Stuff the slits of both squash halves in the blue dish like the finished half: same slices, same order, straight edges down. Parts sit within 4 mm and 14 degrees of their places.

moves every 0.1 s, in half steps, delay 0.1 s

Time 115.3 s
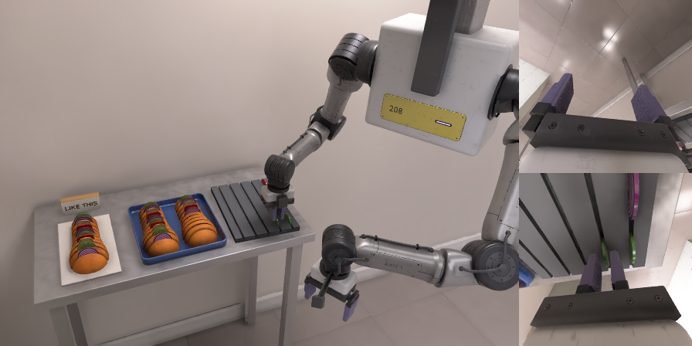C531 R521719544500600500594500533015e566663612 L548704439500600500421500562094e630662432

R500508500500500500497
R500504500
R500502500500500500497
R500500500
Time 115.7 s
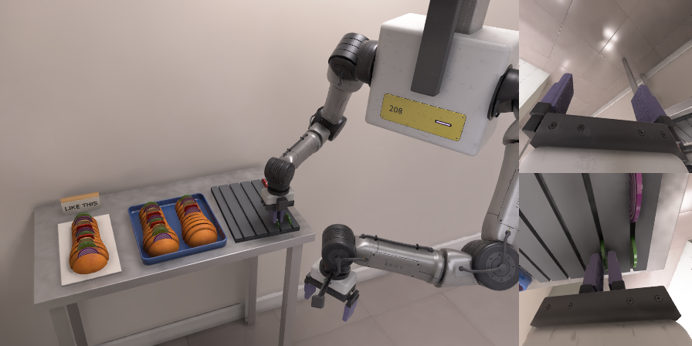C531 R521721544500600500594500533007e566663611 L548704439500600500421500562094e630662432

R500498500500500500497
hold
R500500500
hold
hold
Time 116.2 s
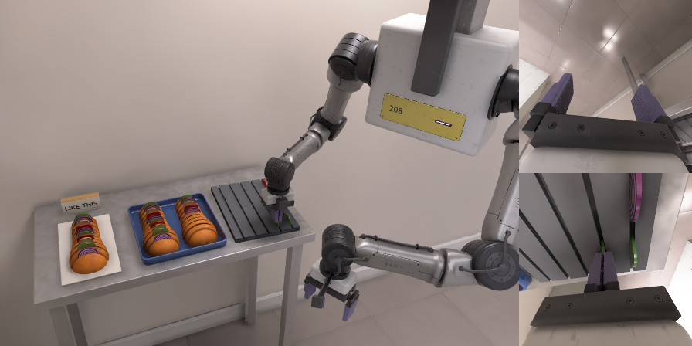C531 R521721544500600500594500533002e566663611 L548704439500600500421500562094e630662432

hold
R500496500
R500480500e490494506
R497466500500496500500
R484470500500486500500
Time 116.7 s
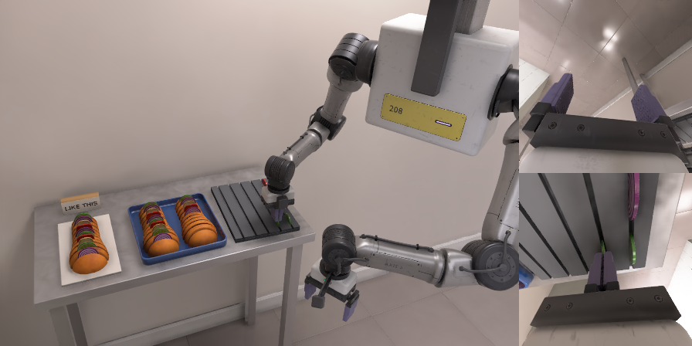C531 R521718544500600500594500533002e566663612 L548704439500600500421500562094e630662432

R466484498500470500500
R432488496500450500500
R403484495500434500500
R387480495500426500500
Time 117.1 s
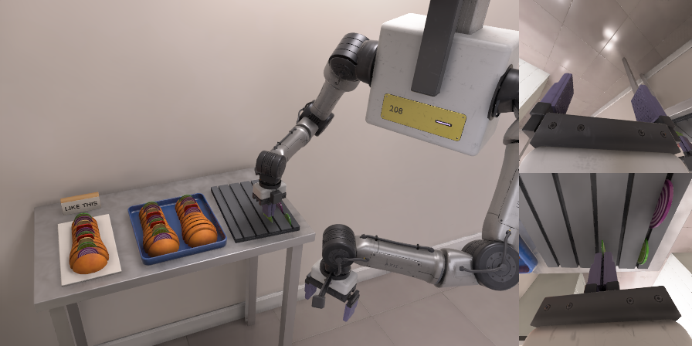C531 R508714543500600500578500563002e548659614 L548704439500600500421500562094e630662432

R387480493500424500500
R390480493500424500500
R388480494500424500500
R388480494500424500500
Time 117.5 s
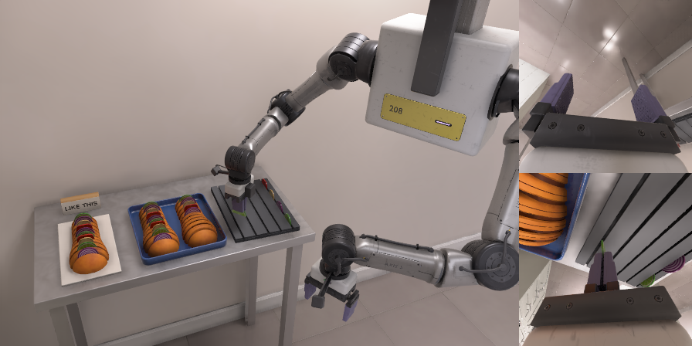C531 R488710542500600500540500592002e529651613 L548704439500600500421500562094e630662432

R388480494500422500500
R388480494500422500500
R393480493500426500500
R418484495500440500500
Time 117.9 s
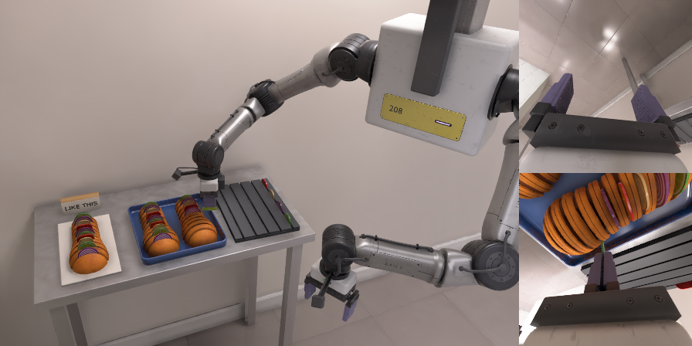C531 R464706541501600500486500599002e510641608 L548704439500600500421500562094e630662432

R449492497500458500500
R479500500500478500500
R494506500
hold
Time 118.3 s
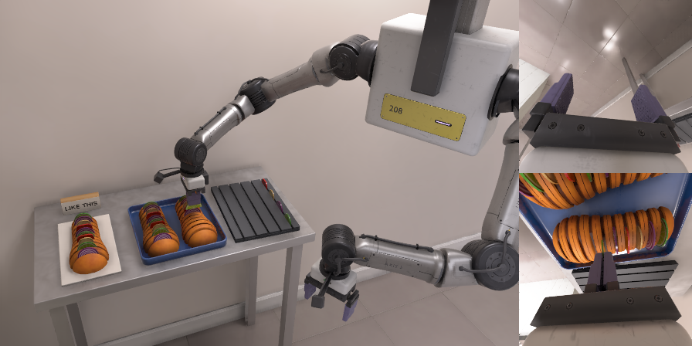C531 R455704541501600500461500592002e502637603 L548704439500600500421500562094e630662432

hold
hold
hold
R501518502
R501536502
